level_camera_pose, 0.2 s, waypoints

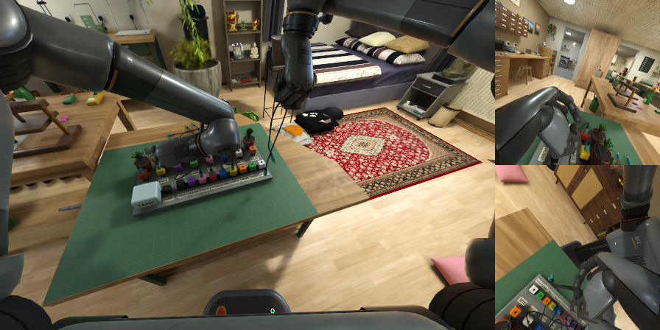R 81 200 395, -37 89 28, 30 40 -87, 0, tips 18 38 108, 24 50 109, 6 45 63, -14 43 56. L -256 335 369, -62 55 56, 72 13 68, 0, tips 13 -40 107, 25 -54 108, 6 -43 71, -13 -41 63. Base. Head -1 47. Camera 527, 0 74 68, 100 0 0
R520550349463589528530540413000t500500500i500500500m500500500r500500500 L436584342438555556572513568000t500500500i500500500m500500500r500500500 B500500500 E500500

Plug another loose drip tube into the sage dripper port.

R521550350t501513493i499488491 L436584342438555556573513568000t507473481i499525479m500499496r500499496
